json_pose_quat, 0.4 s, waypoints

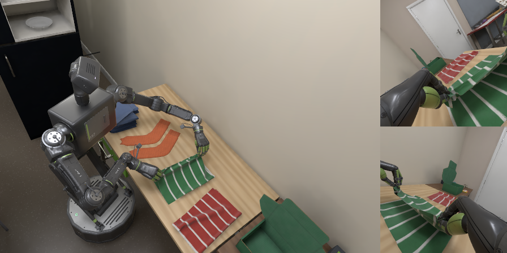R 448 87 920, 41 44 -80, 90 -7 42, 0, tips 15 41 124, 22 51 126, 5 48 126, -13 47 122, -28 48 109. L 574 340 926, 29 -33 -90, -69 58 -44, 0, tips 14 -40 125, 22 -50 125, 3 -49 126, -13 -47 122, -28 -49 109. Base. Camera 854 -647 2217, -25 65 -72, 86 48 14
{"right": {"position": [0.448, 0.087, 0.920], "rotation": [0.005, -0.661, -0.680, -0.316], "gripper": 0.000, "thumb": [0.015, 0.041, 0.124], "index": [0.022, 0.051, 0.126], "middle": [0.005, 0.048, 0.126], "ring": [-0.013, 0.047, 0.122], "little": [-0.028, 0.048, 0.109]}, "left": {"position": [0.574, 0.340, 0.926], "rotation": [0.065, -0.406, 0.885, -0.217], "gripper": 0.000, "thumb": [0.014, -0.040, 0.125], "index": [0.022, -0.050, 0.125], "middle": [0.003, -0.049, 0.126], "ring": [-0.013, -0.047, 0.122], "little": [-0.028, -0.049, 0.109]}, "base": [0.000, 0.000, 0.000]}

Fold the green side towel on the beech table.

{"right": {"position": [0.420, 0.100, 0.885], "rotation": [-0.002, -0.659, -0.682, -0.316], "thumb": [0.021, 0.079, 0.102], "index": [0.018, 0.026, 0.114], "middle": [0.005, 0.036, 0.119], "ring": [-0.013, 0.048, 0.122], "little": [-0.027, 0.048, 0.109]}, "left": {"position": [0.546, 0.353, 0.890], "rotation": [0.071, -0.405, 0.884, -0.222], "thumb": [0.021, -0.079, 0.102], "index": [0.018, -0.027, 0.114], "middle": [0.006, -0.036, 0.119], "ring": [-0.013, -0.048, 0.122]}}
